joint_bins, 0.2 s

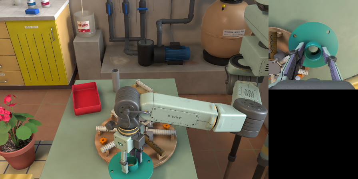R joints -78 104 81 75 78 103 34, 679 372 109, 0 -1 -100, 54 84 -1, 48. Torso joints 608. Base. Camera 626 929 775, 5 -83 -56, -100 -4 -2

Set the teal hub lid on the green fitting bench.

131 121 135 108 137 123 148 81 128 128 128 128
